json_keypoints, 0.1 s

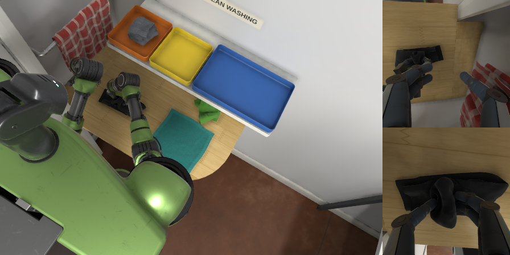R 442 237 44, 0 0 -100, 19 -98 0, 34, tips 0 -26 146, 12 25 147, -12 25 147. L 392 337 221, 16 13 -98, 10 98 15, 52, tips 0 35 145, 12 -34 147, -12 -34 147. Base. Camera 15 -260 1284, 37 9 -93, 50 -86 11
{"right": {"points": [442.3, 236.4, 163.7, 437.3, 263.3, 43.8, 447.6, 210.4, 43.6], "thumb": [0.0, -26.3, 145.6], "index": [11.5, 24.6, 146.7], "middle": [-11.5, 24.8, 146.8]}, "left": {"points": [373.0, 321.7, 338.0, 395.5, 372.8, 225.9, 388.6, 301.9, 215.3], "thumb": [0.0, 35.2, 145.0], "index": [11.5, -34.0, 146.6], "middle": [-11.5, -33.8, 146.6]}, "base": [0.0, 0.0, 0.000]}

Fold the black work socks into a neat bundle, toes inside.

{"right": {"points": [441.7, 239.0, 164.9, 436.0, 269.4, 45.0, 447.8, 209.4, 44.8], "thumb": [0.0, -30.3, 145.6], "index": [11.5, 29.3, 146.6], "middle": [-11.5, 29.4, 146.7]}, "left": {"points": [373.1, 321.7, 338.0, 395.5, 372.8, 225.9, 388.6, 301.9, 215.3], "thumb": [0.0, 35.5, 145.1], "index": [11.5, -34.1, 146.5], "middle": [-11.5, -33.6, 146.6]}, "base": [0.1, 0.0, 0.000]}
